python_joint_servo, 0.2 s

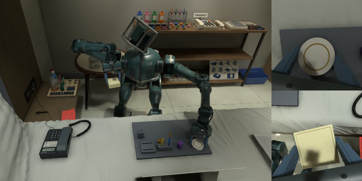R joints 141 46 -103 110 122 -89 -144, 389 -160 835, 24 12 -96, 46 -89 1, 74. L joints 100 43 -105 54 99 -73 8, 640 389 615, 26 -1 -97, -4 -100 0, 70. Torso joints 14. Base. Camera 1454 69 1547, -81 -6 -59, -10 99 4
right.servo_j([2.465, 0.809, -1.803, 1.923, 2.124, -1.550, -2.519])
right.gripper.move(0.074)
left.servo_j([1.746, 0.746, -1.841, 0.944, 1.731, -1.268, 0.137])
left.gripper.move(0.070)
torso.move(0.014)
base.move(0.000, 0.000, 0.000)

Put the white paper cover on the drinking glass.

right.gripper.move(0.072)
left.gripper.move(0.073)
